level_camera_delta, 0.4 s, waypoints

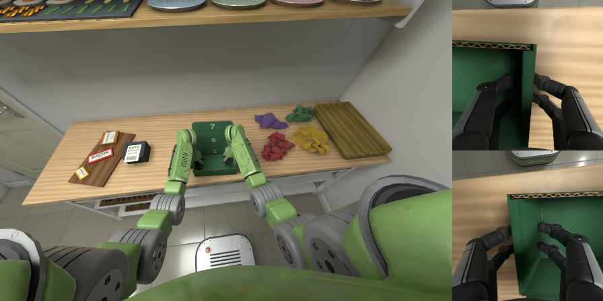R 41 766 444, 0 100 0, -100 0 -6, 30, tips 18 -22 145, 18 23 145, -18 24 145, -18 -21 145. L -179 781 429, 0 100 0, -100 0 -8, 2, tips 18 9 144, 18 -10 143, -18 -10 144, -18 8 144. Base. Camera 1660, 0 83 56, 100 0 0

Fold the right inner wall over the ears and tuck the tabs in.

R505502501500500500476t500511498i500485497m500485497r500516496 L500500500500500500498t500475484i500537473m500536474r500464474 B500500500
